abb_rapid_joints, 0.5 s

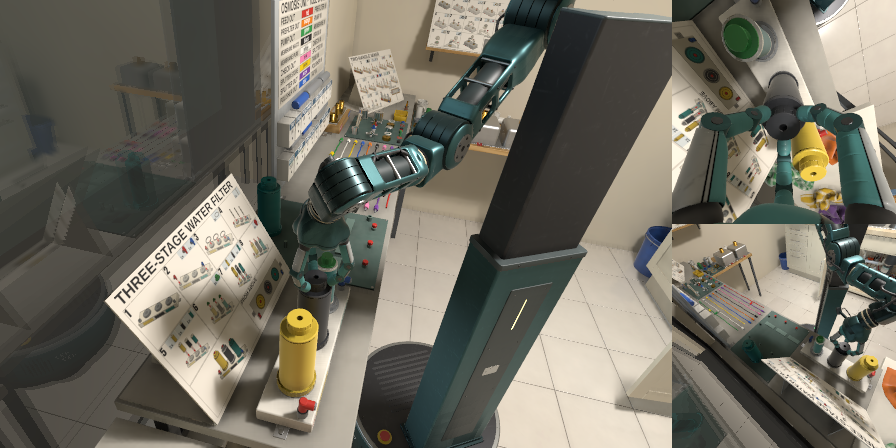R joints -119 50 47 -38 -112 -73, -112 484 197, 0 0 -100, -100 -4 0, 39, tips 0 -27 152, 22 13 152, -26 15 153. Torso joints 839. Base. Camera -634 664 697, 77 -30 -56, -31 -95 9
MoveAbsJ [-118.6,49.7,46.9,-38.1,-111.8,-73.3], vmax, fine, tool0;
g_MoveTo 38.7;
Set_thumb [0.0,-26.6,151.7];
Set_index [22.5,13.0,151.8];
Set_middle [-26.4,15.2,152.8];
Set_torso [838.6];
Set_base [0.0,0.0,0.0];

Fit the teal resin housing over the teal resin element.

MoveAbsJ [-118.4,47.1,57.8,-40.8,-111.5,-84.9], vmax, fine, tool0;
g_MoveTo 57.7;
Set_thumb [0.0,-37.1,152.8];
Set_index [32.1,18.1,152.9];
Set_middle [-32.2,18.4,152.1];
Set_base [0.2,0.0,0.0];
